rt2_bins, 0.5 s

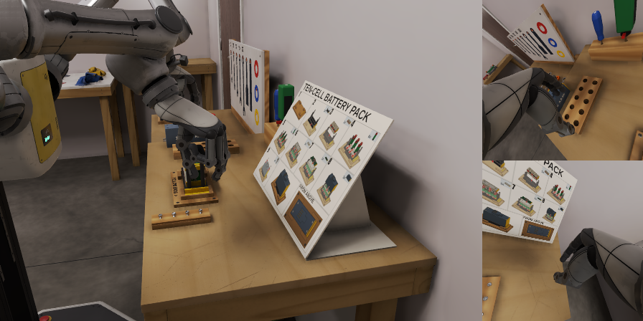R 482 -383 172, 0 0 -100, 87 -50 0, 14, tips 15 29 134, 16 72 135, 7 47 80, -11 44 71. L 489 153 164, 1 0 -100, -58 -82 0, 76, tips 11 -5 134, 26 -97 136, 7 -97 136, -11 -43 71. Base. Camera 419 -1038 448, 18 91 -36, 98 -21 -2

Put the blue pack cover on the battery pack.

0 128 128 128 128 128 128 220 128 128 128 128 128 128 128 128 128 128 128 128 131 195 104 127 129 199 69 128 128 128 128 128 128 128 128 128 128 128 128 128 128 128
